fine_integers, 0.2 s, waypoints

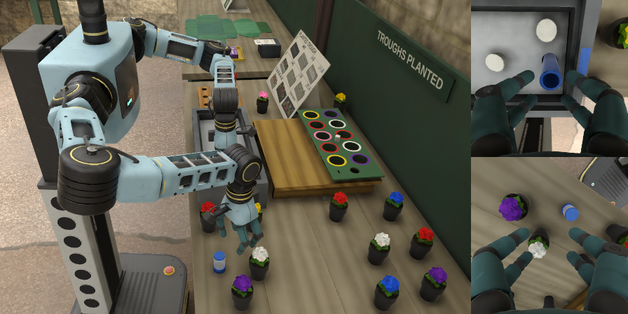R 422 -327 152, 0 1 -100, -62 79 1, 48, tips 19 -33 131, 19 32 131, -19 32 131, -19 -32 131. L 381 -21 137, 1 -1 -100, 15 -99 1, 39, tips 19 29 131, 19 -27 131, -19 -25 131, -19 25 131. Base. Camera 412 -983 862, 0 81 -59, 100 2 2
42219,-32719,15195,10292,-29675,-98,4841,1857,-3254,13133,1857,3207,13087,-1857,3207,13087,-1857,-3207,13088,38101,-2147,13686,31260,2326,123,3914,1893,2851,13091,1857,-2683,13118,-1857,-2471,13118,-1857,2450,13142,0,0,0

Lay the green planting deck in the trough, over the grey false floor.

42224,-32726,15189,10291,-29675,-102,4876,1857,-3276,13135,1857,3262,13157,-1857,3263,13157,-1857,-3261,13158,38102,-2147,13691,31260,2326,123,3608,1892,2612,13168,1857,-2612,13111,-1857,-2593,13106,-1857,2606,13128,-4,4,1
